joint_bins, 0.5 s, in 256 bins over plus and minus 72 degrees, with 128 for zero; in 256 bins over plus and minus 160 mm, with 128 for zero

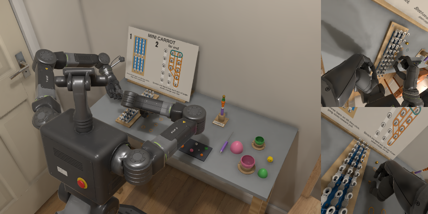R joints 95 11 -90 111 45 -104 105, 476 29 17, 7 -1 -100, 98 -18 7, 2, tips 17 34 106, 18 58 108, 6 43 74, -10 40 66, -21 39 59. L joints -57 132 45 82 162 -77 59, 465 188 75, -55 -83 -5, -13 3 99, 0, tips 17 -40 106, 20 -51 107, 6 -44 68, -10 -41 61, -22 -40 55. Torso joints 168. Base. Camera -419 -680 1132, 59 42 -69, 54 -84 -5

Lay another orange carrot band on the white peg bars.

127 127 127 127 125 128 129 5 128 128 128 128 129 128 128 128 128 128 128 129 128 128 128 128 128 128 128 128 128 128 0 128 128 128 128 128 128 128 128 128 128 128 128 128 128 128 128 128 128 128
